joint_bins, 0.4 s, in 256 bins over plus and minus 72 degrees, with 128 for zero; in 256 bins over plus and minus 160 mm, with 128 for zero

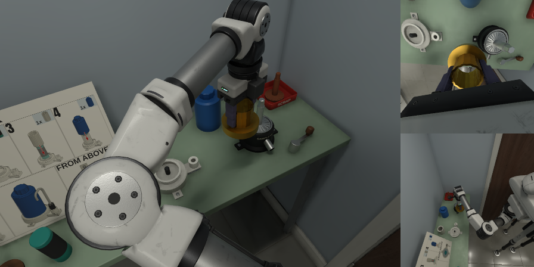R joints -36 114 76 103 64 97 -79, 668 -160 185, 0 0 -100, 13 -99 0, 57. Torso joints 535. Camera 349 152 601, 58 -35 -73, -58 -81 -7

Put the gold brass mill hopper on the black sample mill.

144 130 128 112 128 134 74 109 128
